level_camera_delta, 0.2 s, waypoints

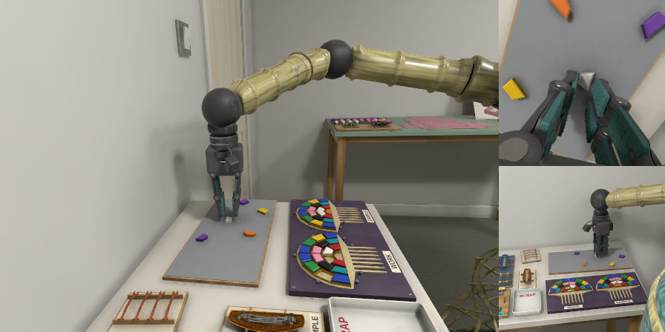R -62 296 661, 0 100 0, -100 0 1, 20. Camera 338, -1 29 96, 100 4 0

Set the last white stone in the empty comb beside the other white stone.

R500507499
